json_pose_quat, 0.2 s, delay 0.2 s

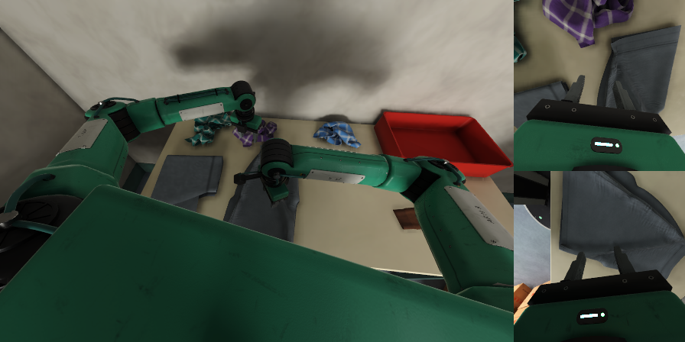R 363 51 168, 0 0 -100, 78 62 0, 55. L 611 210 147, 10 -2 -99, -15 -99 0, 55. Base. Head 17 57. Camera 122 22 698, 51 16 -84, 29 -96 0
{"right": {"position": [0.363, 0.051, 0.168], "rotation": [0.001, -0.436, -0.900, -0.002], "gripper": 0.055}, "left": {"position": [0.611, 0.210, 0.147], "rotation": [0.005, 0.996, -0.074, 0.052], "gripper": 0.055}, "base": [0.000, 0.000, 0.000], "head": [0.299, 1.001]}

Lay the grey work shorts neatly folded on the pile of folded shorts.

{"right": {"position": [0.387, 0.027, 0.171], "rotation": [0.002, -0.557, -0.831, -0.001]}, "left": {"position": [0.611, 0.211, 0.148], "rotation": [0.010, 0.992, -0.118, 0.047]}}
